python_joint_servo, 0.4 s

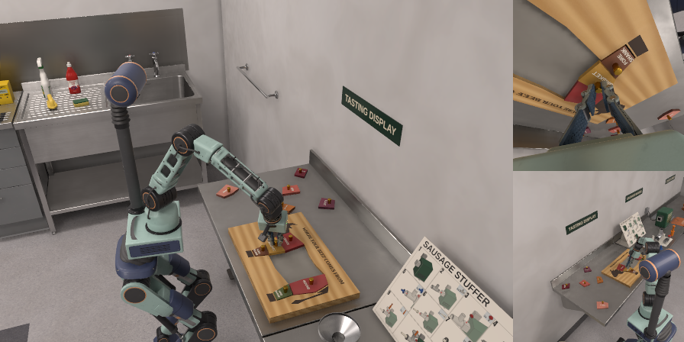R joints 47 29 4 90 21 72 -120, 448 -264 64, 15 38 -91, -92 38 0, 15. Torso joints 266. Base. Camera 155 -1556 1142, 15 85 -50, 98 -19 -2
arm.servo_j([0.828, 0.504, 0.069, 1.573, 0.372, 1.250, -2.092])
arm.gripper.move(0.015)
torso.move(0.266)
base.move(0.000, 0.000, 0.000)

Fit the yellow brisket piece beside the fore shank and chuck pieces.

arm.servo_j([0.827, 0.504, 0.070, 1.589, 0.374, 1.234, -2.096])
arm.gripper.move(0.007)
